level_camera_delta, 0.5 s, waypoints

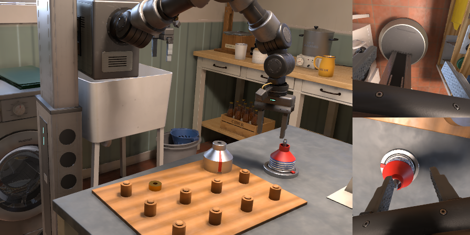R 315 403 1169, 1 100 0, -87 1 49, 60. L -47 273 1687, 0 100 0, 53 0 -85, 110. Base. Camera 536, 2 30 95, 100 -6 0

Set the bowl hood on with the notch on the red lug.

R391501489499393502500 L500500500500500500500 B500500500
